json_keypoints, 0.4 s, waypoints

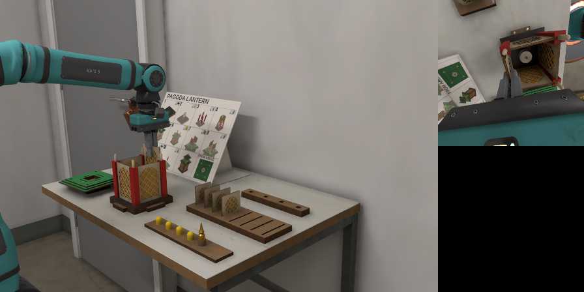R 503 122 147, 0 0 -100, -98 -22 0, 3. Camera 22 -1142 502, 48 84 -25, 87 -50 -2
{"arm": {"points": [502.9, 122.3, 267.3, 513.8, 124.3, 147.2, 491.3, 119.3, 147.3]}}

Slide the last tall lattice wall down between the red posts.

{"arm": {"points": [502.0, 122.2, 229.5, 511.7, 124.0, 109.5, 492.2, 119.7, 109.5]}}
